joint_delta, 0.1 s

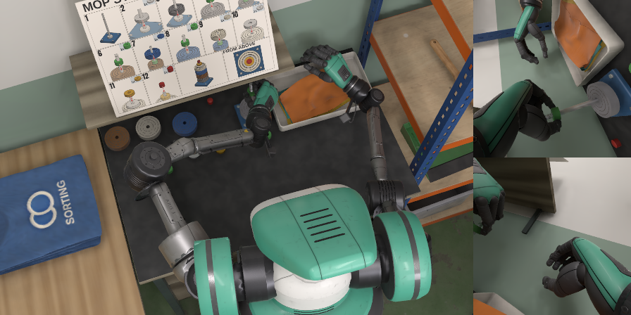R joints 46 5 5 46 115 -58 -104, 710 -119 134, 62 71 -34, 27 21 94, 20, tips 15 29 124, 21 64 125, 4 65 125, -12 64 122, -28 67 109. L joints 107 28 -119 102 17 -55 35, 627 53 148, 73 44 -52, -52 85 -1, 11, tips 14 -29 124, 15 -63 125, 6 -45 62, -10 -41 71, -21 -39 64. Torso joints 248. Base. Camera -278 143 1709, 41 -1 -91, -12 -99 -4

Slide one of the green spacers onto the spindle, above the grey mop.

R501500500499500500500500t500500500i500500500m500500500r500500500l500500500 L491498499495491501504489t502487496i502513496m500500500r500500500l500500500 B500500500
